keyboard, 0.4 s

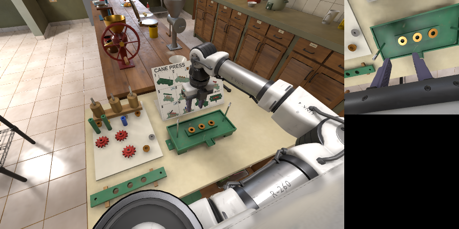R 94 445 434, 0 100 1, 93 0 37, 44. Base. Head -22 49. Camera 681, 0 75 66, 100 0 0

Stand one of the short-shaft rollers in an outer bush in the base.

> a42 r58 w43
